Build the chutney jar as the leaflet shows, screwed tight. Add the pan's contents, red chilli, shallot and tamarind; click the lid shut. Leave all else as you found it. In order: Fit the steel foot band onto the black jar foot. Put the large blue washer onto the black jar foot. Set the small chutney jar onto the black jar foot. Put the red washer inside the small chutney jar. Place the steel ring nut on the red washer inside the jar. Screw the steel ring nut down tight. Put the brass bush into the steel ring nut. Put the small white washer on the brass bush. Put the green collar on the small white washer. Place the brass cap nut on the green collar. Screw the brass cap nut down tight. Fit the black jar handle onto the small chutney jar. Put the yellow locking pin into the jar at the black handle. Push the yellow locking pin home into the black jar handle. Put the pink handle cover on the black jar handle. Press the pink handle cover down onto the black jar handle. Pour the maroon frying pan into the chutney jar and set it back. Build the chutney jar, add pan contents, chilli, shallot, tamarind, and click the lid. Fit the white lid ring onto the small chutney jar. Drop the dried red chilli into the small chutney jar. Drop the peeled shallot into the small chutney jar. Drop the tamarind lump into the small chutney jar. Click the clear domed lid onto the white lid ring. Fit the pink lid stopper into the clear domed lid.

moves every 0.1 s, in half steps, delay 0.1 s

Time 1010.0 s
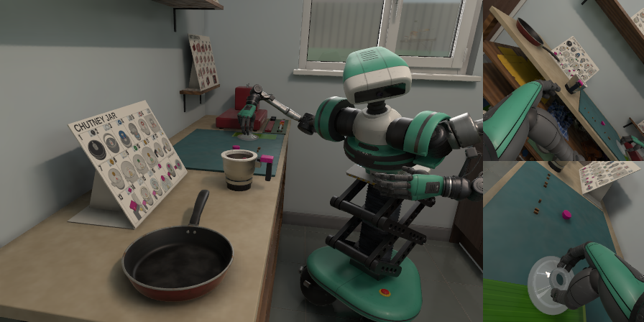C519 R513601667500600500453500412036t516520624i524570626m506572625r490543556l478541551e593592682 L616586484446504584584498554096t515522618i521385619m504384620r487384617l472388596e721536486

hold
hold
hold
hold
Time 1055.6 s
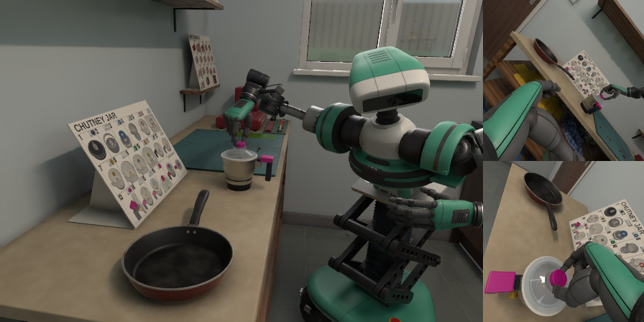C519 R501573512498600500436499423015t515525624i515566625m506545563r490543556l478542551e535555608 L609586442446504584584498554096t515522618i521385619m504384620r487384617l472388596e714536445

R500500500
hold
hold
hold
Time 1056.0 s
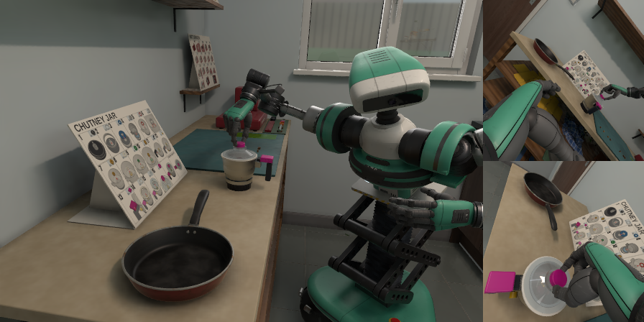C519 R501573512498600500436499423015t515526624i515566625m506545563r490543556l478542551e535555608 L609586442446504584584498554096t515522618i521385619m504384620r487384617l472388596e714536445

hold
hold
hold
hold
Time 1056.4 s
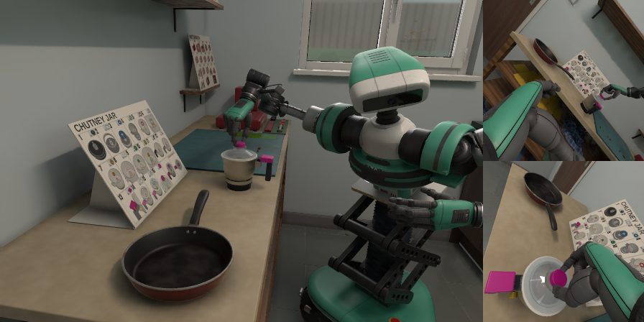C519 R501573512498600500436499423015t515526624i515566625m506545563r490543556l478542551e535555608 L609586442446504584584498554096t515522618i521385619m504384620r487384617l472388596e714536445

R500504500
R500510500
R500516500
R500520500
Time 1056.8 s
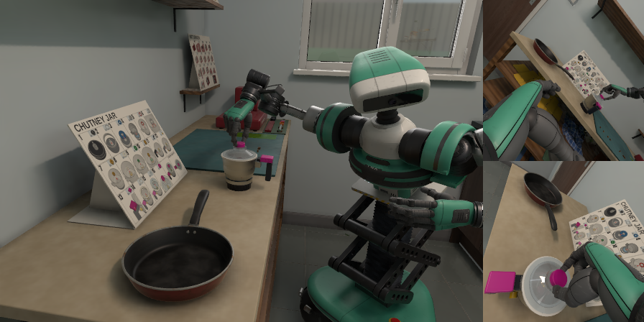C519 R501573512498600500436498423015t515526624i515566625m506545563r490543556l478542551e535555608 L609586442446504584584498554096t515522618i521385619m504384620r487384617l472388596e714536445

R500524500502500498500
R498526500
R498528500
R498528500
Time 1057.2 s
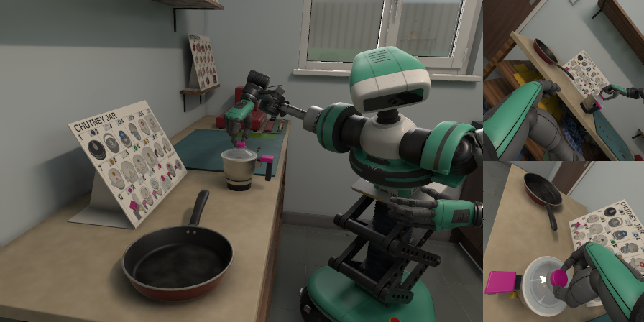C519 R501573512498600499436498423015t514526624i515566625m506545563r490543556l478542551e535555608 L609586442446504584584498554096t515522618i521385619m504384620r487384617l472388596e714536445

R498530500
hold
hold
hold
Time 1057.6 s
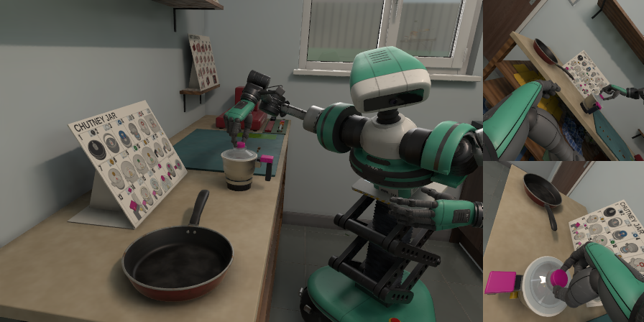C519 R501574512497600499436497423015t514526624i515566625m506545563r490543556l478542551e535555608 L609586442446504584584498554096t515522618i521385619m504384620r487384617l472388596e714536445

R496508500502500498500
R498510500504500498500
hold
R500510500
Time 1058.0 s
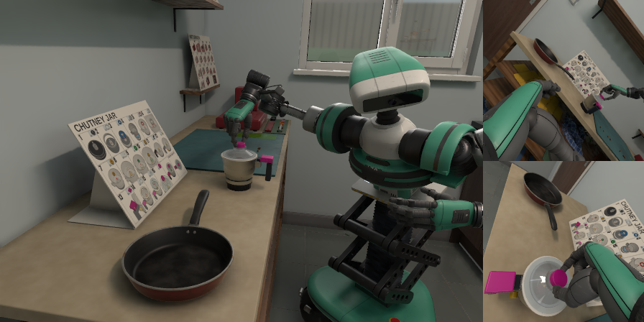C519 R501573512498600500436498423015t515526624i515566625m506545563r490543556l478542551e535555608 L609586442446504584584498554096t515522618i521385619m504384620r487384617l472388596e714536445

hold
hold
hold
hold
